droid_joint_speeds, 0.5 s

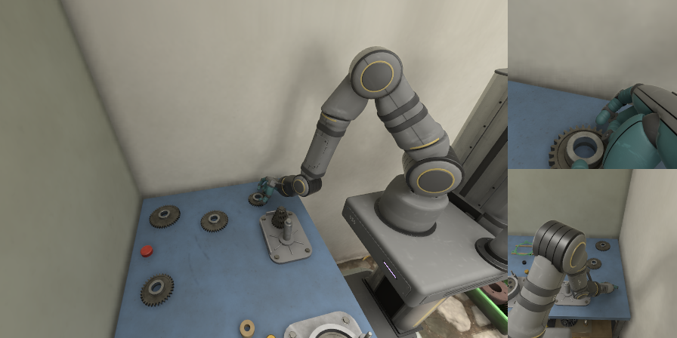R joints 35 35 7 135 38 -45 41, 405 -249 22, 62 -10 -78, -16 -99 1, 28, tips 13 12 91, 13 68 92, 5 37 62. Torso joints 542. Base. Camera 554 322 586, -18 -78 -60, -97 23 -1

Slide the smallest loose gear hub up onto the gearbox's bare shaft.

[-0.01, 0.13, 0.00, -0.07, -0.03, -0.05, 0.04, 0.65, 0.000, 0.000, 0.000, 0.000, 0.000, 0.000, 0.000, 0.000, 0.000, 0.000, 0.000, 0.000, 0.000]
